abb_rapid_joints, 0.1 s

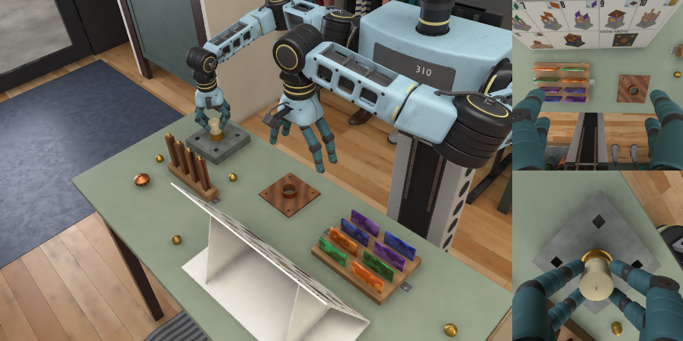R joints 104 110 -112 110 -99 85 41, 306 -528 89, -3 -3 -100, -78 63 0, 26, tips 19 -22 130, 19 21 131, -19 20 130, -19 -21 130. L joints 107 6 -80 83 -74 103 -9, 408 -52 314, 0 0 -100, 0 -100 0, 112, tips 19 66 131, 19 -66 131, -19 -66 131, -19 66 131. Torso joints 727. Base. Camera 902 434 895, -45 -59 -67, -74 67 -10
T_ROB_R: MoveAbsJ [104.1,109.7,-112.1,110.4,-99.1,84.9,41.4], vmax, fine, tool0;
T_ROB_R: g_MoveTo 26.2;
T_ROB_R: Set_thumb [19.2,-21.7,130.3];
T_ROB_R: Set_index [18.6,20.7,130.6];
T_ROB_R: Set_middle [-18.6,20.0,130.1];
T_ROB_R: Set_ring [-18.6,-21.0,130.2];
T_ROB_L: MoveAbsJ [107.0,5.9,-80.4,83.4,-74.1,102.8,-9.2], vmax, fine, tool0;
T_ROB_L: g_MoveTo 111.7;
T_ROB_L: Set_thumb [18.6,66.1,131.0];
T_ROB_L: Set_index [18.6,-66.2,131.0];
T_ROB_L: Set_middle [-18.6,-66.2,131.0];
T_ROB_L: Set_ring [-18.6,66.2,131.0];
Set_torso [727.2];
Set_base [0.0,0.0,0.0];

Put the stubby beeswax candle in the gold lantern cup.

T_ROB_R: g_MoveTo 48.6;
T_ROB_R: Set_thumb [18.5,-32.6,130.2];
T_ROB_R: Set_index [18.6,31.4,131.0];
T_ROB_R: Set_middle [-18.6,31.3,130.0];
T_ROB_R: Set_ring [-18.6,-32.3,130.1];
Set_base [-0.1,0.0,0.0];
